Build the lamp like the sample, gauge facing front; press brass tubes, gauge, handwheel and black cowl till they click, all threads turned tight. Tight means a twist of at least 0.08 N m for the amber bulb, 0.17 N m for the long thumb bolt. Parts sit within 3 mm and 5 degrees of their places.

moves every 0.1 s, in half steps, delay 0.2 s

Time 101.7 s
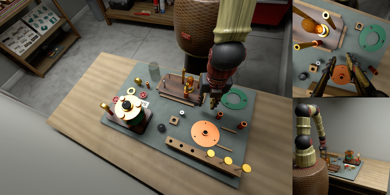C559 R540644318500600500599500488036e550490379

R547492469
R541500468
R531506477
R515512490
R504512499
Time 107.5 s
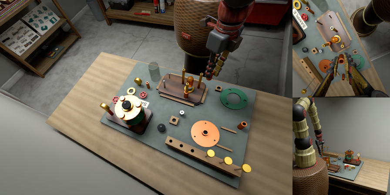C559 R543616340494600493578509561018e556466410

R493508516495494507500
R498508504
R500502500498500501500
hold
hold
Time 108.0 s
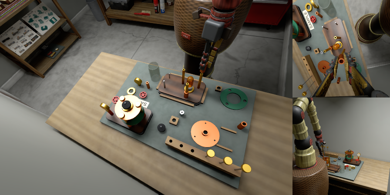C559 R539615348489599488568516571018e556464418

hold
R501496504
hold
R501498504
hold
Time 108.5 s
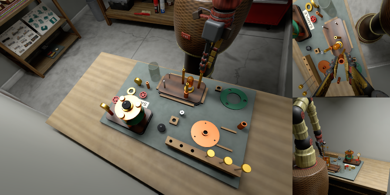C559 R539615348488599488568517571018e557464418

hold
hold
R500502503
R500510503500500497500
R500512503
R500508503
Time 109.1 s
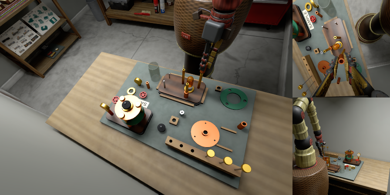C559 R539616348489599488568517571018e557464418

R500504503
hold
R500500503
R498500501
R498500501
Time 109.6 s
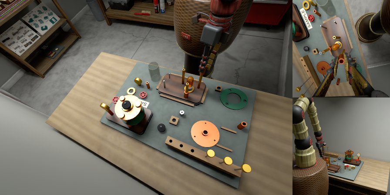C559 R539619348490599488569516571018e556465416

R498500501502500499500
R496500501508500494500
R496500498513500487500
R496500498511500488500
R498498501
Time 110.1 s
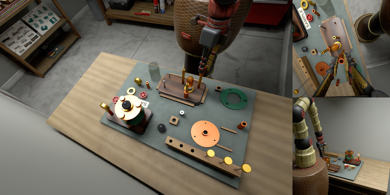C559 R538620347493599492569511572018e555466413

hold
hold
hold
R498514501505500493500
R497534497510500490500
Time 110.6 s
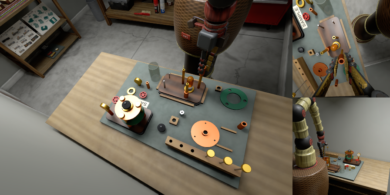C559 R538620347496600495569506572018e553466410

R497554500
R498564501502500499500
R501566504
R502564506
R501556504
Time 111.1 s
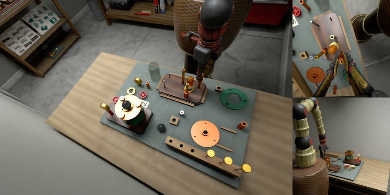C559 R538633346501600501569499572018e550473400

R501546504
R500530503
R500518503
R500506503
hold
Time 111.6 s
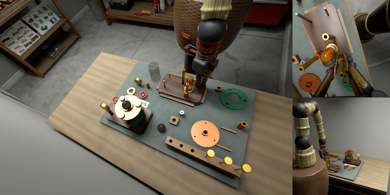C559 R538646346501600500569499572018e548483392

hold
R501498504502500499518
hold
hold
hold
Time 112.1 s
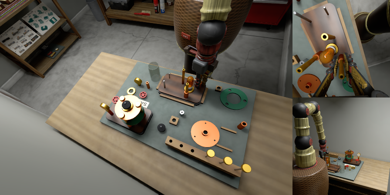C559 R538647346501600500569499572018e547484391

hold
hold
hold
hold
R500482503
R500456503e507478521
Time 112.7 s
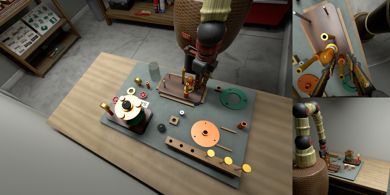C559 R538647346502600500569499572036e547484391

R498430501e510462541
R500410503
R504404499500500500500
R510406487
R523428465
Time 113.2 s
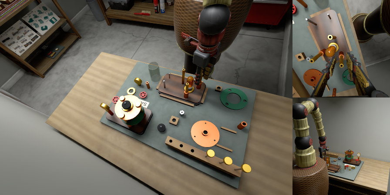C559 R538634346501600500569499572036e549475400

R543464439
R555496423
R559510417
R557514419498500501500
R557514424
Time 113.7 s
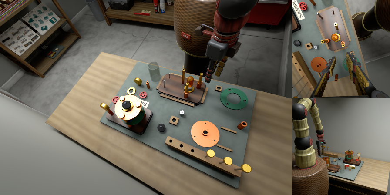C559 R546620335501600500569499572036e554470400

R557512424
R557512422
R556518420
R555526423
R549538434
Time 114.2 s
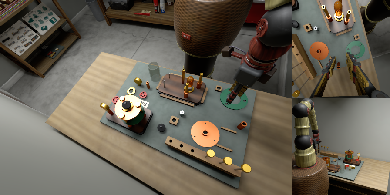C559 R560624315500600501569500572036e561479384

R537550451
R523556471497500500500
R511552485
R505542496
R501530502
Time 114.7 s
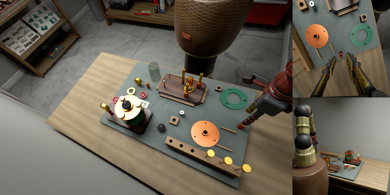C559 R573636296500600501569499572036e567492370

R500516503
R499506506
hold
hold
hold
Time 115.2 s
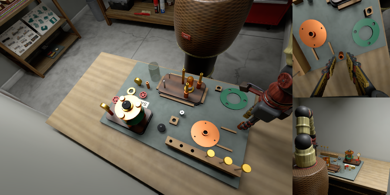C559 R573644295500600500569500572036e567498367

hold
hold
R498496501
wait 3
R500516503
R498534504
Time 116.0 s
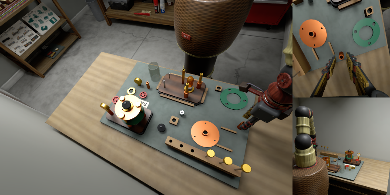C559 R573644295500600500569500572036e567498367

R499538506
R500526503
R501512504
hold
R500494503
